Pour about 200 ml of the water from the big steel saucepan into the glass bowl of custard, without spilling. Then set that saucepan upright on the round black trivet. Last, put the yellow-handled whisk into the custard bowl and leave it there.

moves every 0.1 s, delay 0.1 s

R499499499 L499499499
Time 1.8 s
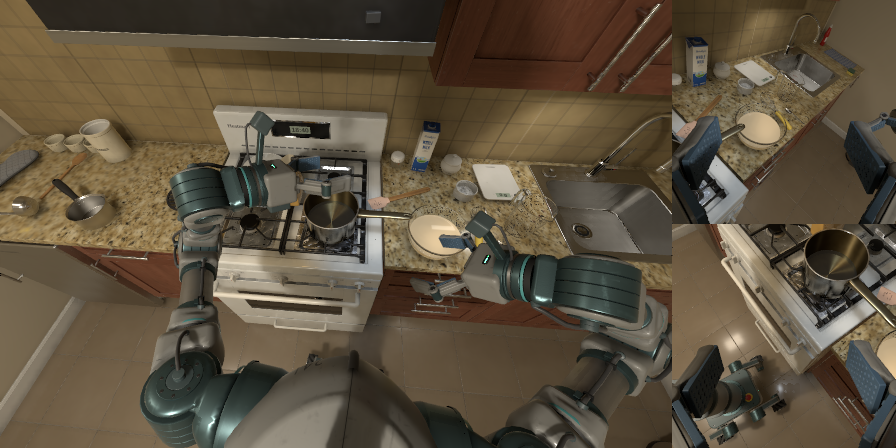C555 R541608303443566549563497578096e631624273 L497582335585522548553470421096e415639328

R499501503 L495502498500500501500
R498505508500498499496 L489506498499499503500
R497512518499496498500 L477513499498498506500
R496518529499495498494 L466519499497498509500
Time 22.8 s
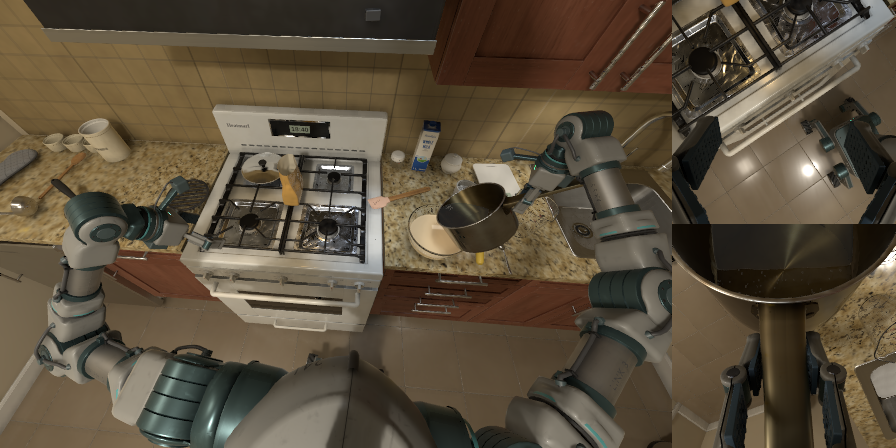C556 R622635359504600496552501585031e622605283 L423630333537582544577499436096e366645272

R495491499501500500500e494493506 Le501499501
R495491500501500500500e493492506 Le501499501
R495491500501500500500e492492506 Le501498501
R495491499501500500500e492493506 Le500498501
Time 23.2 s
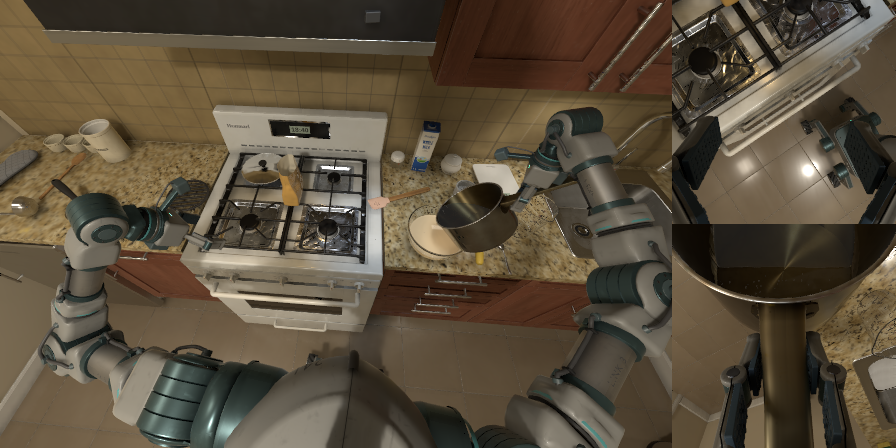C556 R621634360508600494552501585031e620602285 L423630333537582544577499436096e366647272

R494491499500500500500e492492507
R494491499500500500500e492492507
R495491500501500499500e493492507
R495491500501500499500e493493507
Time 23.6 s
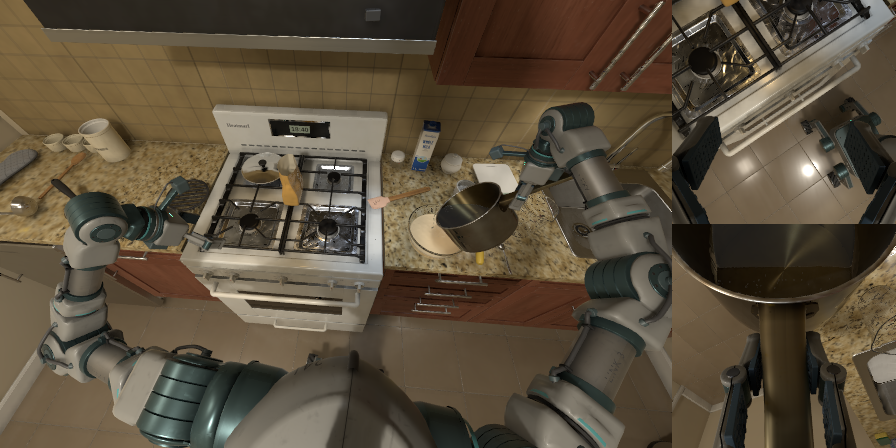C556 R619633360512599492552501585031e617599286 L423630333537582544577499436096e366646272

R494492499500500500500e492493508
R495492499500500500500e492492507
R495491499501500499500e492493507
R495491499500500499500e491492507
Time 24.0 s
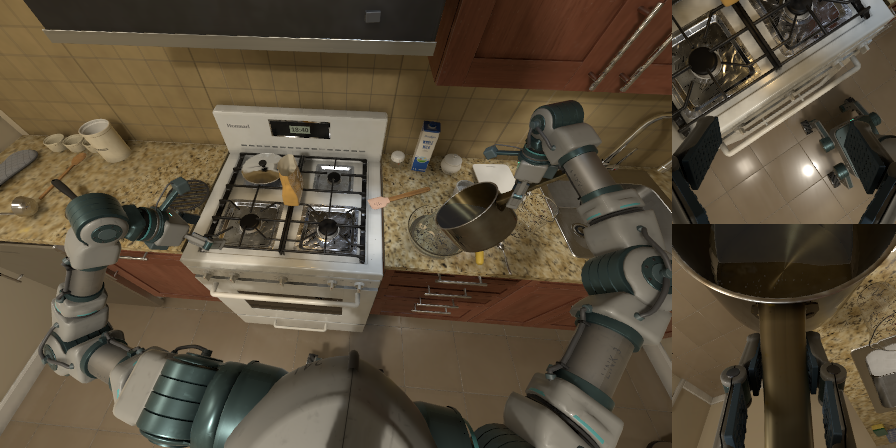C556 R618633361516598490552500585031e615596288 L423630333537582544577499436096e366647272

R494492499500500499500e490493509
R495491500501500499500e492494508
R496494499e493496507
R497493498500500501500e493495506
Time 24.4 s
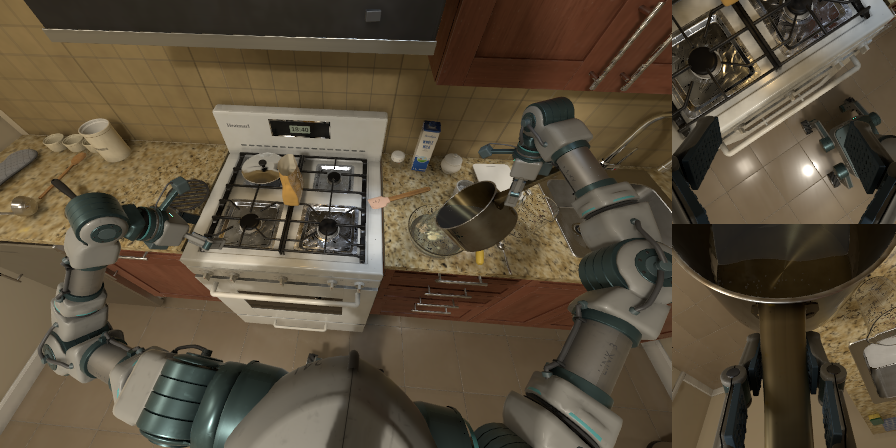C556 R616632362520597488552500585031e613594289 L423630333537582544577499436096e366647272

Re495497505
hold
hold
hold
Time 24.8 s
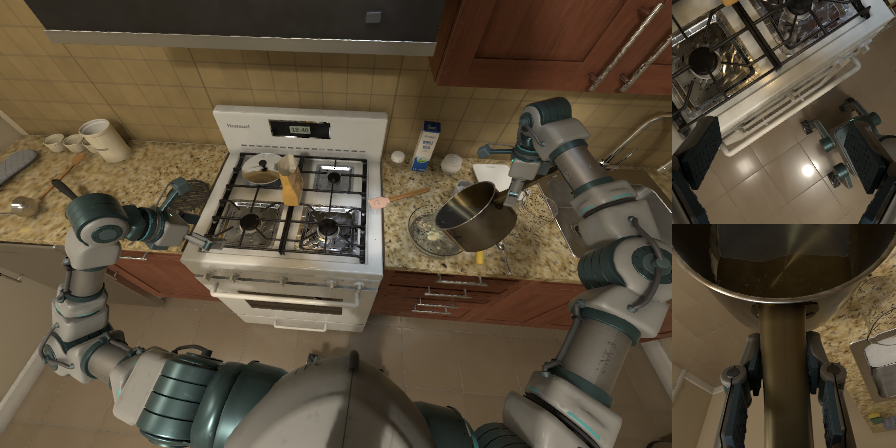C556 R616632362520597487552501585031e612593290 L423630333537582544577499436096e367647272

hold
hold
hold
hold
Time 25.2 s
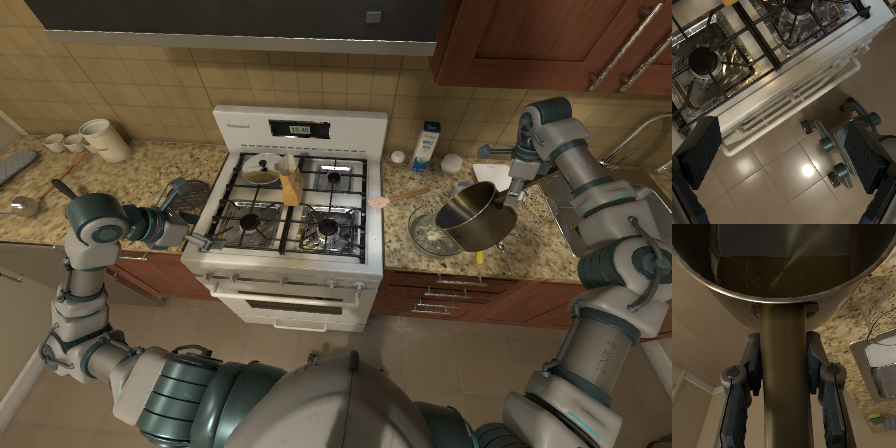C556 R616632362520597487552501585031e612593290 L423630333537582544577499436096e367647272

hold
hold
hold
hold
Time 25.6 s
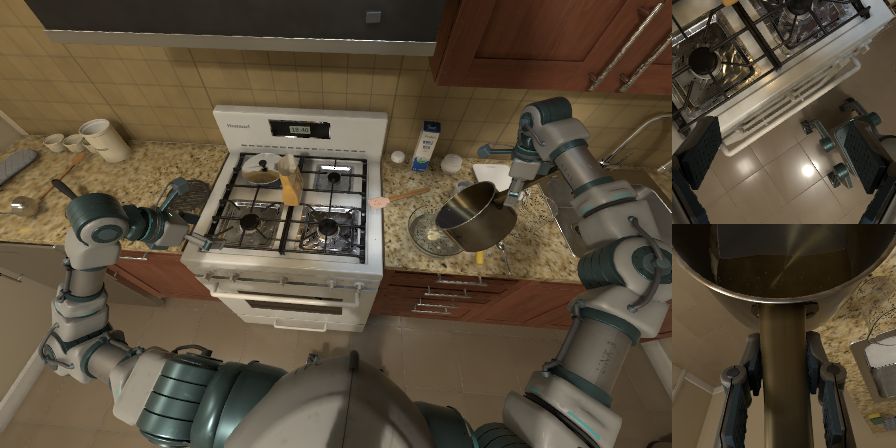C556 R616632362520597487552501585031e612593290 L423630333537582544577499436096e367647272

hold
hold
hold
hold
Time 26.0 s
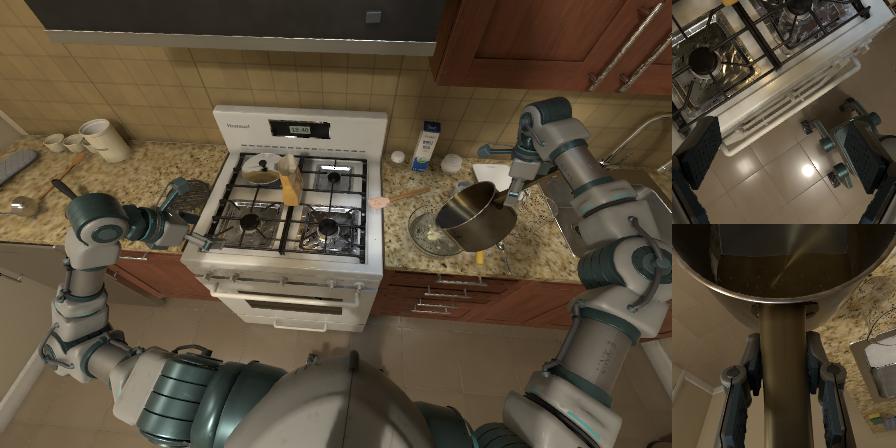C556 R616632362520597487552501585031e612593290 L423630333537582544577499436096e367647272

hold
hold
hold
hold
